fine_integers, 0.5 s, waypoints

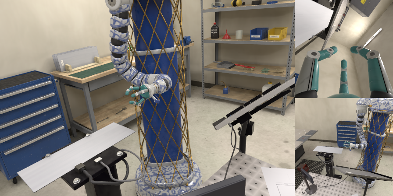R 455 -175 171, 65 -76 3, -2 3 100, 40, tips 0 -28 147, 24 14 147, -25 14 147. Camera 1598 -69 613, -93 -2 -37, 2 99 -11
45518,-17489,17083,14661,5487,5588,4023,0,-2785,14667,2435,1414,14683,-2452,1421,14680

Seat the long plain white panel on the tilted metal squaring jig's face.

45488,-17473,4250,14669,5480,5580,4028,0,-2778,14668,2440,1419,14687,-2467,1430,14687
